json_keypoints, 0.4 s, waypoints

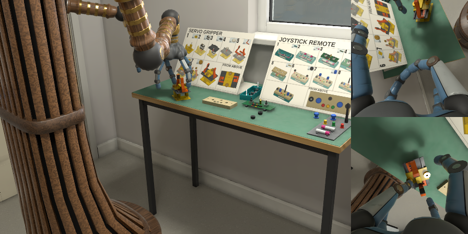R 562 45 89, 0 0 -100, -3 -100 0, 75, tips 0 0 178, 95 1 179, 0 95 179, -94 0 179. L 657 286 148, 26 -56 -79, -91 -43 0, 0, tips 0 8 162, 131 0 169, 0 -8 162, -131 0 169. Base. Camera -637 -1315 629, 61 70 -37, 74 -67 -6
{"right": {"points": [561.6, 45.9, 209.1, 562.8, 92.6, 88.9, 560.3, -2.0, 89.3], "thumb": [0.0, 0.3, 178.5], "index": [94.8, 0.5, 179.4], "middle": [-0.1, 94.6, 178.7], "ring": [-94.4, -0.4, 178.5]}, "left": {"points": [625.3, 353.0, 242.1, 647.7, 281.8, 147.7, 665.8, 290.3, 147.7], "thumb": [0.0, 8.0, 162.1], "index": [131.2, -0.1, 168.6], "middle": [-0.2, -8.5, 162.2], "ring": [-130.9, 0.0, 168.7]}, "base": [0.0, 0.0, 0.000]}

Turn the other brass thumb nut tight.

{"right": {"points": [562.0, 46.0, 209.5, 528.4, 79.4, 89.5, 594.9, 12.1, 89.5], "thumb": [0.0, 0.0, 178.6], "middle": [-0.1, 93.8, 179.3], "ring": [-94.7, -0.4, 178.5]}, "left": {"points": [625.2, 353.1, 241.9, 647.6, 281.9, 147.5, 665.7, 290.4, 147.5], "thumb": [0.0, 6.6, 161.1], "index": [131.3, -0.1, 168.5], "middle": [-0.2, -5.6, 160.5], "ring": [-130.8, 0.0, 168.7]}}
